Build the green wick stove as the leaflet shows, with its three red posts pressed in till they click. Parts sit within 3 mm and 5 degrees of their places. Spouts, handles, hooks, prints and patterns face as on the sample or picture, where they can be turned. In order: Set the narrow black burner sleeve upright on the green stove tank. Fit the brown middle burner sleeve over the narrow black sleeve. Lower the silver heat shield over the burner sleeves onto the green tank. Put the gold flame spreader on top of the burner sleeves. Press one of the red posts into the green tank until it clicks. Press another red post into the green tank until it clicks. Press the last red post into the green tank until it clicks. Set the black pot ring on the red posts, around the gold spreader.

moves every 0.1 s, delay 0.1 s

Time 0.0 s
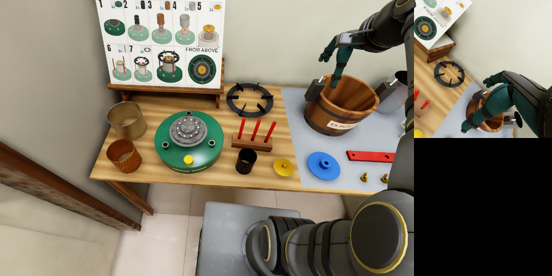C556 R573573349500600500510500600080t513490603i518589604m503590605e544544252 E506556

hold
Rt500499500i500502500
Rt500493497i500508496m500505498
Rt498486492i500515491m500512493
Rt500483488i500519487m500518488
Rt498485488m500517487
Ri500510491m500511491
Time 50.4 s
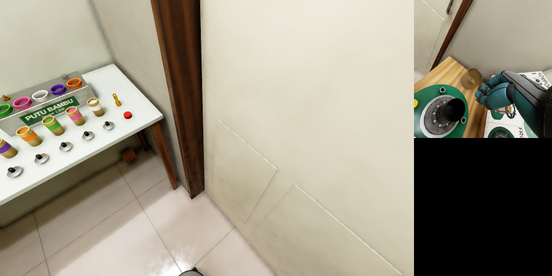C551 R568587114500600500591500542000t513540602i520545605m503540604e504552166 E646551

hold
Rt499507496
Ri499496499
hold
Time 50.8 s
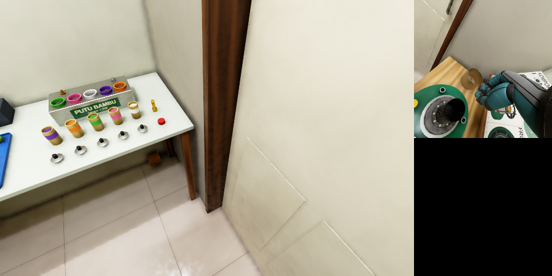C548 R550588105500600500596500528000t513540601i520545605m503539604e495553165 E655548

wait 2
E499500
E489501
E471502
E446503
E420504
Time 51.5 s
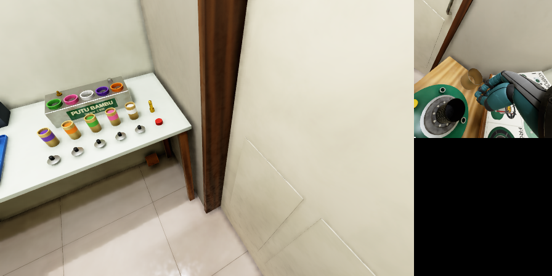C548 R555588107500600500595500532000t513540601i520544605m503539604e497553165 E653548

E395506
E372507
E352509
Rt499506497 E336509
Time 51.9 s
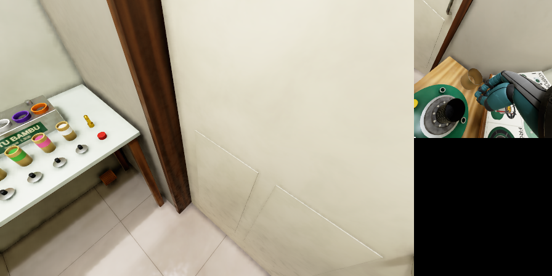C549 R597587136500600500576500565000t513540601i520544605m503539604e522552169 E631549

E323510
E315510
E311511
E312511
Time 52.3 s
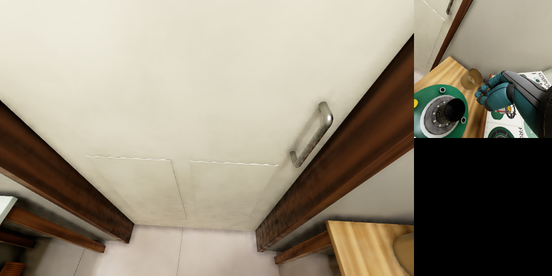C551 R636587222500600500516500599000t513540601i520544605m503539604e557552199 E590552

E317511
Ri499497498m500498498 E326510
E340509
E358508
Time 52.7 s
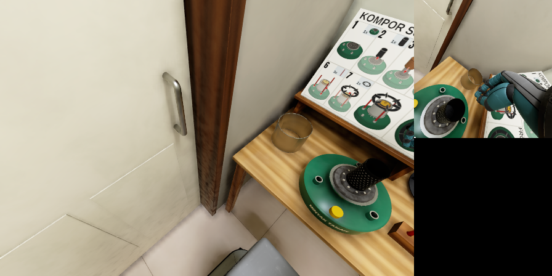C554 R604586320500600500443500582000t513540601i520544605m503539604e564551249 E546554

E379507
Rm501498499 E402505
E428504
E455502
